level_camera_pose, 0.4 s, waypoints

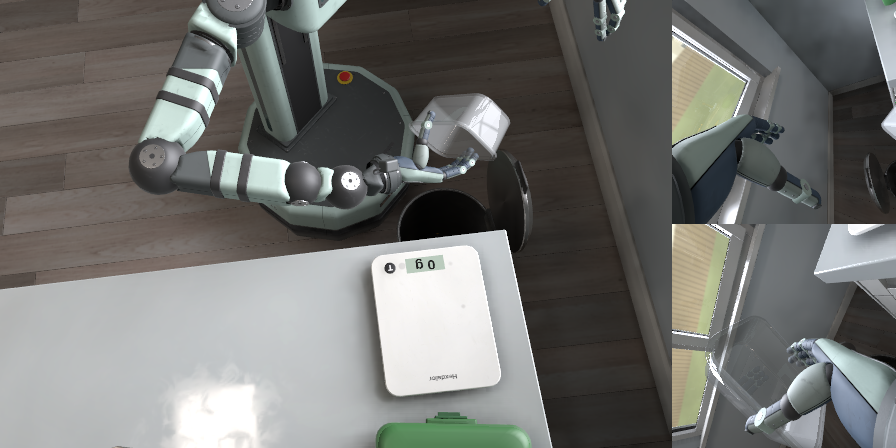R 120 942 528, 59 -18 79, 68 63 -37, 81, tips 13 -12 102, 18 95 100, 3 90 106, -10 93 101. L 284 768 618, 0 100 0, -77 0 63, 81, tips 13 10 103, 18 -89 104, 3 -89 105, -11 -90 102. Camera 1893, -7 93 37, 100 8 0
R530735382559482579568563463081t500500500i500500500m500500500r500500500 L571692405500600500423500563081t500500500i500500500m500500500r500500500

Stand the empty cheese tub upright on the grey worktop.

R509715357551530581552564443077t494521502i500488504m501481501r501490503
